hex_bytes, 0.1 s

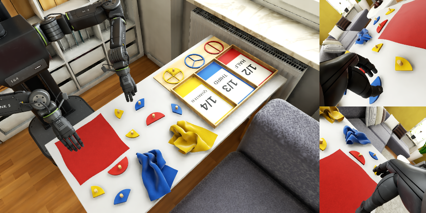R -379 796 428, 0 100 0, 68 0 -73, 81, tips 13 -10 103, 18 89 104, 3 90 105, -11 90 102, -24 88 86. L -193 853 674, 0 100 1, -37 -1 93, 29, tips 12 -18 105, 20 -60 105, 5 -60 105, -9 -34 56, -18 -33 50. Base. Camera 926, -4 81 58, 100 5 0

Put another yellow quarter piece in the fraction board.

80080080080080080000080080080080080080080080080080080080080080080088F7B88508007F8856A4F800800800800800800800800800800800800800800800800800800
